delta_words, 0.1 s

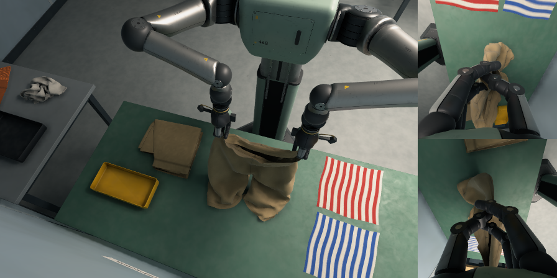R -46 972 542, -6 99 -15, 33 16 93, 0, tips 0 -1 142, 23 -12 140, 0 14 151, -23 -12 139. L 252 972 439, -5 99 -14, -34 -15 -93, 0, tips 0 -1 140, 23 14 139, 0 -14 150, -23 -1 142. Base. Camera 1280, -9 88 47, 100 10 0

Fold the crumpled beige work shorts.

R left 9 up 46 near 12 tipnear 2 tipleft 1t500521486i500499499m500472487r500500500 L left 2 up 47 near 17 tipnear 2 tipleft 1t500485490i500500500m500526488r500502499 B500500500
